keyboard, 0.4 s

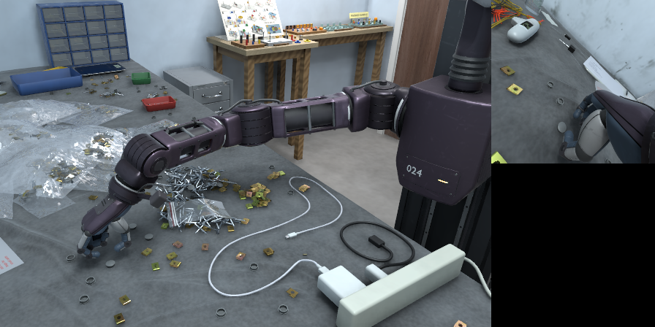R -252 490 589, 0 100 1, -88 1 -48, 14, tips 14 21 91, 14 58 92, 6 37 62, -8 34 55, -18 33 50. Base. Camera 512, 0 45 89, 100 -1 0

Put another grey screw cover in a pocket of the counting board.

> d2 f19 s4 k1 e1
